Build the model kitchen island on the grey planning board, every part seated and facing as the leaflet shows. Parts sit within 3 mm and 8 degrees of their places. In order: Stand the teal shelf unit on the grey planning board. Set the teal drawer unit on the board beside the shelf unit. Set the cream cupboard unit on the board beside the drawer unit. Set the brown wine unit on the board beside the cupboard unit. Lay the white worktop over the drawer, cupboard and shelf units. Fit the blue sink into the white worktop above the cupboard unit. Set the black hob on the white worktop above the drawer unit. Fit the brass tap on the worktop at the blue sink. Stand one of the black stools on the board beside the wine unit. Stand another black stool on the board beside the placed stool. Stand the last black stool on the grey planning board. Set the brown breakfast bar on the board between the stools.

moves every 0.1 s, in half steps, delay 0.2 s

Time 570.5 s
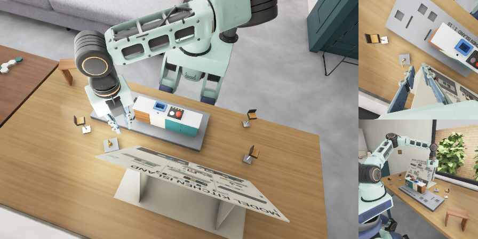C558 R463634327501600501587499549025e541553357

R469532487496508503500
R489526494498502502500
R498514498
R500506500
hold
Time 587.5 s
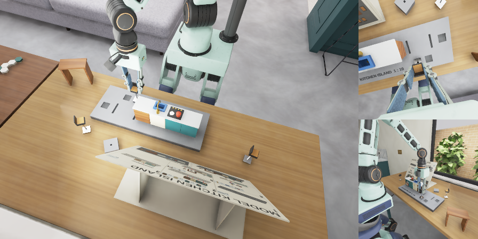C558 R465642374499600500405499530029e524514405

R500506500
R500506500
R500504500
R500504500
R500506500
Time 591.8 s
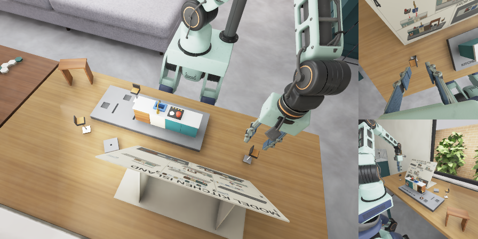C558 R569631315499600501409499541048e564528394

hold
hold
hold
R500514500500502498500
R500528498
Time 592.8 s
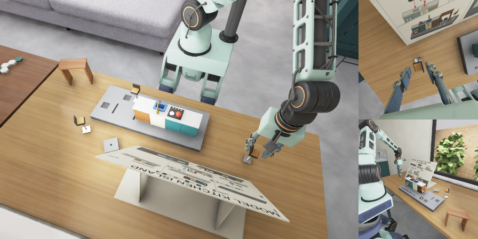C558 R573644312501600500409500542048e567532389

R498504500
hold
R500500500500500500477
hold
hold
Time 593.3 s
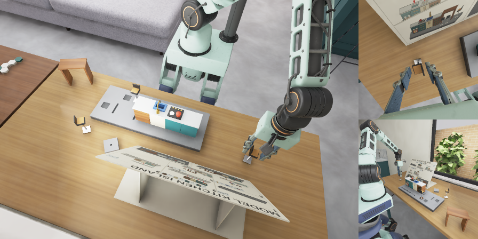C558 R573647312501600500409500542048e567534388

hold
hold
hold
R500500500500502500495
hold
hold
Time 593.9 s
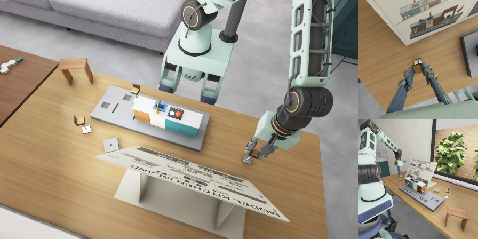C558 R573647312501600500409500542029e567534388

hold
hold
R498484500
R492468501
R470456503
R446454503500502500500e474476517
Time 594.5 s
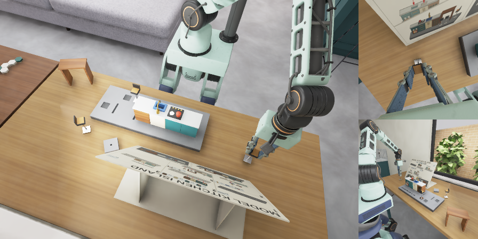C558 R573645312501600500410500543029e567533389

R417452504500510500500e466472516
R399454505500516500500e460472513
R387458505500524500500
R384462508500530502500
R384464508500534502500
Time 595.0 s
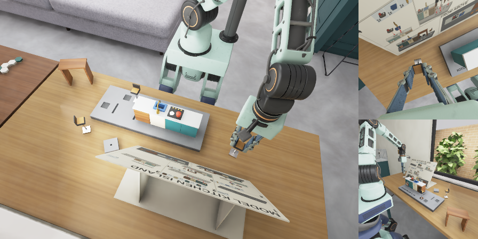C558 R553633313501600499414501551029e559526393

R384464510502536502500
R385464516502538502500
R386462524500538502500e471488507
R390460535500536500500e472486513
R393460541500536500500
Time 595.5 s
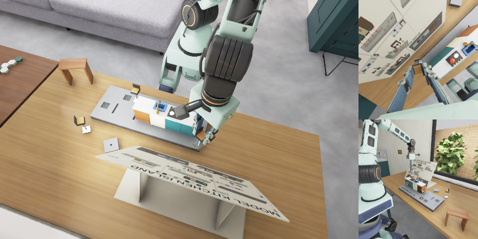C558 R521623316501600500436500577029e548521394

R397460550500538502500
R403460559500538502500
R409460570502536502500
R414462576502536502500
R421464583502538502500e470480552
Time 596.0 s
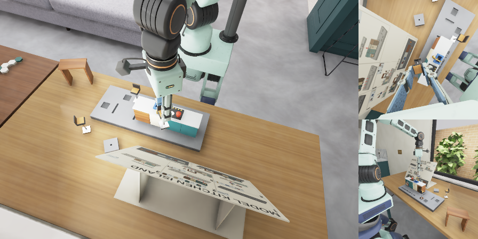C558 R493612330501600499466501594029e538516400

R426464590502538500500e466480563
R431470593502536500500e458482574
R431482595502536502500e444484585
R433506597502536502500e436490588
R435530592500534500500e450498565
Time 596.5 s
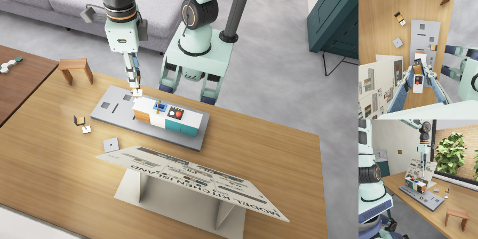C558 R473603351500600499497501600029e528511417

R448562576500528500500e507502485
R457588558502522502500e547506409
R472602535503514504500e538516380
R478610526502510502500e511524385
R488594514e494524416
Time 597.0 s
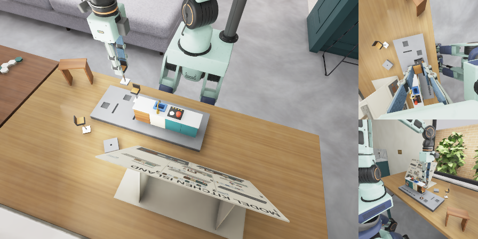C558 R457617374501600500527500596029e523510421

R495574507
R500552500
R500534498
R500516500
hold
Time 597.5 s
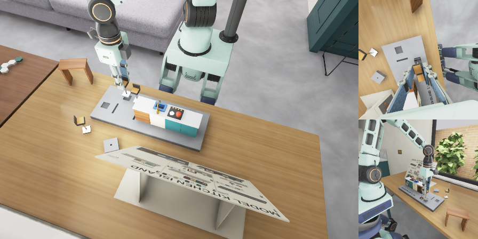C558 R454638377500600500530500596029e522516399

hold
hold
hold
R500504498
R500508498500502500500
R500508500
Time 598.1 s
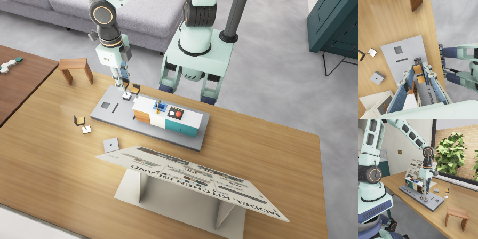C558 R454640377500600500529500596029e521517398

R500506502
R500506500
R500506500
R500506500
R500506500
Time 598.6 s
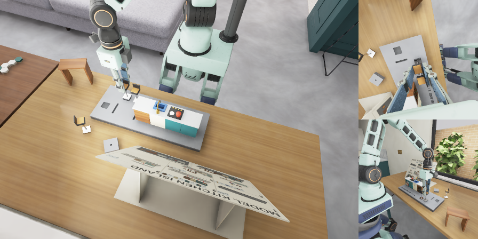C558 R454642377500600500530500595029e521517396

R500506500
R500506500
R500506500
R500506500
hold
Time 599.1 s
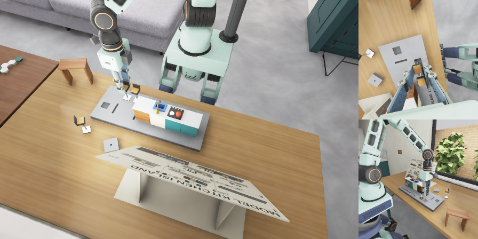C558 R454643377500600500530500595029e520518395

R500506500500500500500
hold
R500500500
hold
hold
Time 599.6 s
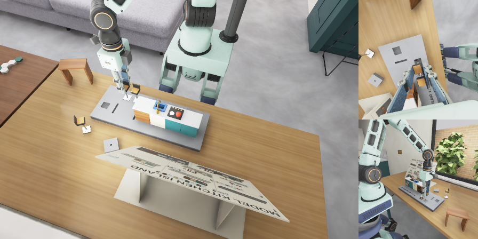C558 R454644377500600499530500595029e520518395

hold
hold
hold
R500500500500500500513
hold
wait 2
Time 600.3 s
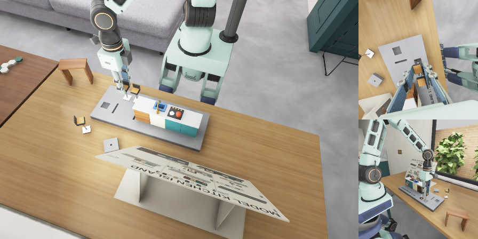C558 R454644377500600500530500595035e520518395

R500496500
R500478500
R497458496500498500500
R485440482500494500500
R467438463500488500503
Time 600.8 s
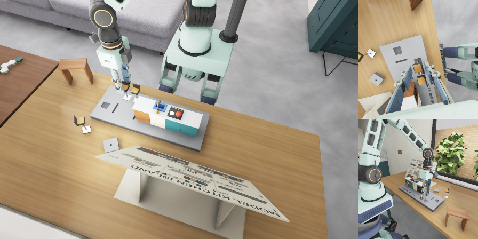C558 R454640377500600500530500595042e521517397

R445456438500472500503
R427480419500460500500
R417496409500454498500
R418504411500452500500
R423510416498456500500
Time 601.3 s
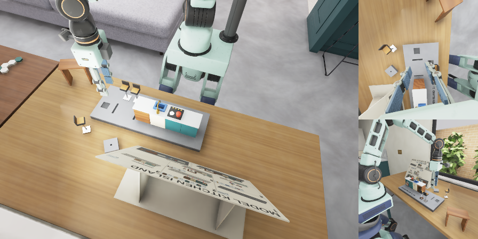C558 R441629362500600500507500600045e517520392

R429516419498460500503e440558443
R440524435498472500500
R457528451498484502500
R475528474
R490526490
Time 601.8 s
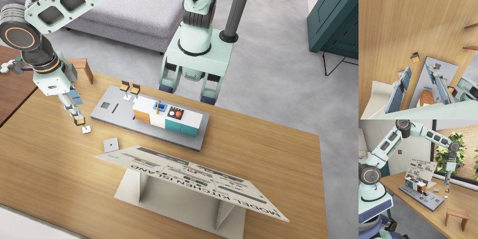C558 R423633341501600501473499596048e500535375

R496516499
hold
R500500500
hold
R500502500
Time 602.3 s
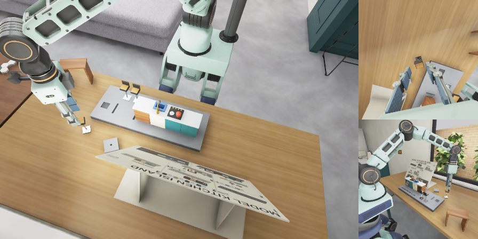C558 R420637339500600500471500596048e497539372

R498514502500496500500
R497528505500494500500
R495538505500496500500
R496538503498498500500
R500532500
R500522500
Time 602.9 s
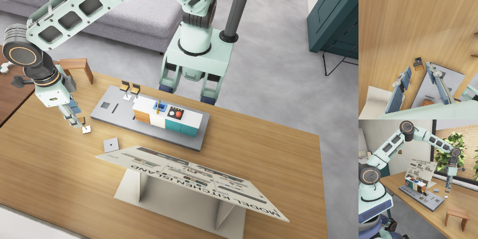C558 R420642340500600500468500595048e495541371

R500512500
hold
hold
R500498500500500500477
hold
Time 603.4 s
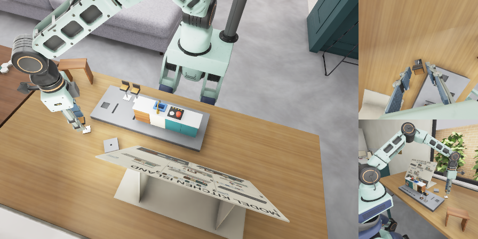C558 R420647340500600499468501595048e494542371

hold
hold
hold
hold
R500500500500500500495
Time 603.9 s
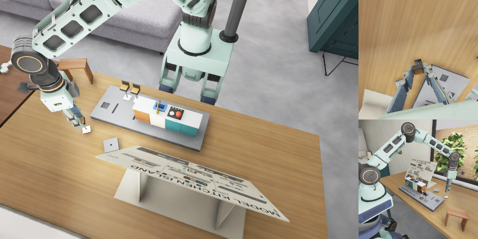C558 R420647340500600499468501595029e494542371

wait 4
R500486502
R501472504
R509460519500510500500
R521458537500524500500
R532458557500542500500e543462523
R537464573502556498500
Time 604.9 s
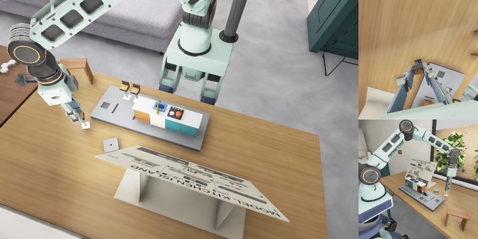C558 R421641343500600499473501596029e496539373

R540476576502560498500
R540486576502558500500
R533504563502542500500
R524520547502524500500
R512528524502510498500
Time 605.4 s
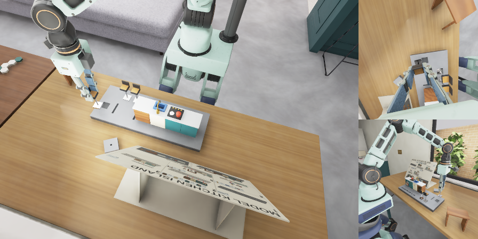C558 R431634362499600499523501597029e508528381

R503524508
R500516502502500500500
hold
hold
hold
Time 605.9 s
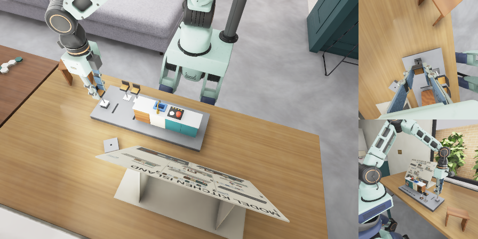C558 R433640367500600500530500595029e509527382

hold
R498502500
R498506500498500502500
R500508500
R502506500
R500506500
R498508500
